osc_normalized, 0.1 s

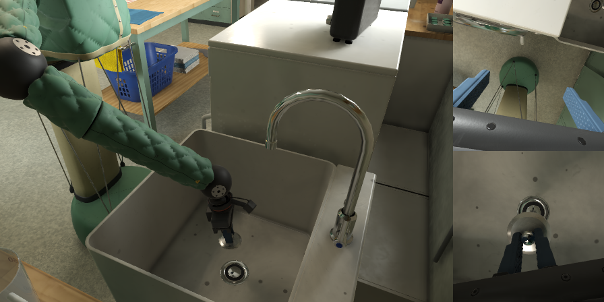R 845 -395 711, 17 6 -98, 32 -95 0, 19. L 543 -2 1283, 0 0 -100, 0 -100 0, 110. Camera 1125 -1001 1507, -35 73 -59, 90 43 0

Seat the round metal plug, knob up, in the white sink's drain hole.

[-0.013, -0.023, -0.048, 0.000, 0.000, 0.000, 1.00, 0.000, 0.000, 0.000, 0.000, 0.000, 0.000, -1.00]
